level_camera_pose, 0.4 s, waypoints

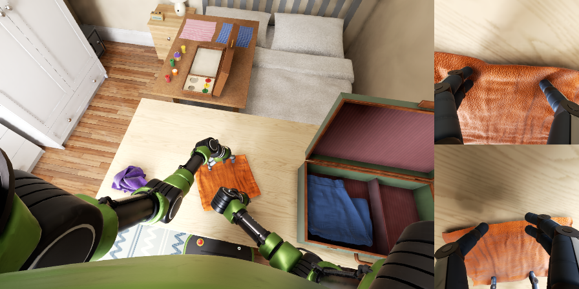R 82 977 198, -4 100 4, -97 -3 -25, 59, tips 0 -38 145, 12 37 147, -12 38 146. L 23 1008 418, -1 100 0, 97 1 26, 109, tips 0 64 146, 12 -62 147, -12 -63 147. Base. Head 8 62. Camera 1032, 0 88 47, 100 0 0
R520744299496600504403497475059t500500500i500500500m500500500 L506752355499600500597501526109t500500500i500500500m500500500 B500500500 E500500

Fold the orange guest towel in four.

R520745302496600504403497475059i500501500 L505752358500600500597500526110t500500499
